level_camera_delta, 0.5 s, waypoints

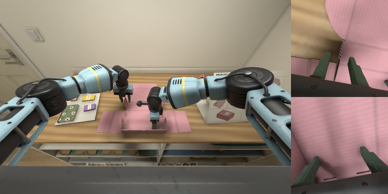R 48 553 340, 0 100 0, 1 0 100, 90. L -132 509 464, 1 100 0, 100 -1 -1, 40. Base. Head 0 46. Camera 568, 0 72 70, 100 0 0

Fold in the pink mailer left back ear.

R500513499500499500500 L500502502500500500496 B500500500
